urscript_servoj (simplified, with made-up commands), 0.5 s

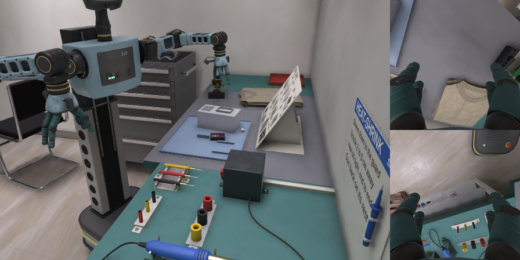R joints 14 99 -3 112 -78 97 111, 379 -424 219, 0 0 -100, 0 100 0, 112, tips 19 -66 131, 19 66 131, -19 66 131, -19 -66 131. L joints 84 107 -79 112 90 -92 -33, 334 518 165, 5 6 -100, -78 62 -1, 112, tips 19 66 131, 19 -66 131, -19 -66 131, -19 66 131. Torso joints 660. Base. Camera 1188 -839 602, -55 72 -42, 80 60 -2
right: servoj([0.2444, 1.7273, -0.0480, 1.9485, -1.3539, 1.6984, 1.9394])
right: rq_move(0)
right: set_thumb([0.019, -0.066, 0.131])
right: set_index([0.019, 0.066, 0.131])
right: set_middle([-0.019, 0.066, 0.131])
right: set_ring([-0.019, -0.066, 0.131])
left: servoj([1.4673, 1.8708, -1.3736, 1.9590, 1.5753, -1.5994, -0.5801])
left: rq_move(0)
left: set_thumb([0.019, 0.066, 0.131])
left: set_index([0.019, -0.066, 0.131])
left: set_middle([-0.019, -0.066, 0.131])
left: set_ring([-0.019, 0.066, 0.131])
set_torso([0.660])
set_base([0.000, 0.000, 0.0000])

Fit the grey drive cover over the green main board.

right: servoj([0.2487, 1.7273, -0.0509, 1.9485, -1.3528, 1.6987, 1.9391])
left: servoj([1.4280, 1.4874, -1.3300, 1.9793, 1.5757, -1.6407, -0.5697])
